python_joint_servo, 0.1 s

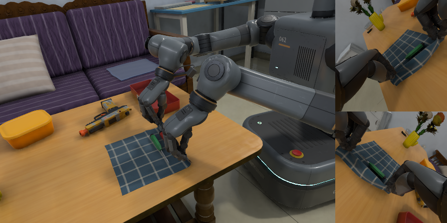R joints 75 33 -51 73 -123 73 -149, 655 39 495, 0 0 -100, 94 33 0, 0, tips 15 37 124, 24 48 124, 6 49 125, -13 48 121. L joints 52 65 -44 114 52 -79 58, 625 206 495, -1 -1 -100, -100 -4 1, 0, tips 15 -43 123, 24 -48 124, 6 -50 126, -13 -48 121. Torso joints 103. Base. Camera 720 625 862, -15 -85 -50, -96 24 -11
right.servo_j([1.318, 0.578, -0.882, 1.279, -2.142, 1.278, -2.592])
right.gripper.move(0.000)
right.move_thumb(0.015, 0.037, 0.124)
right.move_index(0.024, 0.048, 0.124)
right.move_middle(0.006, 0.049, 0.125)
right.move_ring(-0.013, 0.048, 0.121)
left.servo_j([0.913, 1.137, -0.771, 1.989, 0.914, -1.383, 1.021])
left.gripper.move(0.000)
left.move_thumb(0.015, -0.043, 0.123)
left.move_index(0.024, -0.048, 0.124)
left.move_middle(0.006, -0.050, 0.126)
left.move_ring(-0.013, -0.048, 0.121)
torso.move(0.103)
base.move(0.000, 0.000, 0.000)

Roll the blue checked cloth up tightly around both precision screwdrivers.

right.servo_j([1.332, 0.538, -0.869, 1.192, -2.149, 1.263, -2.639])
right.move_thumb(0.022, 0.073, 0.107)
right.move_index(0.022, 0.029, 0.114)
right.move_middle(0.006, 0.037, 0.119)
right.move_ring(-0.012, 0.048, 0.121)
left.servo_j([0.935, 1.107, -0.783, 1.920, 0.909, -1.362, 0.987])
left.move_thumb(0.022, -0.076, 0.106)
left.move_index(0.022, -0.029, 0.115)
left.move_middle(0.006, -0.037, 0.118)
left.move_ring(-0.012, -0.048, 0.121)
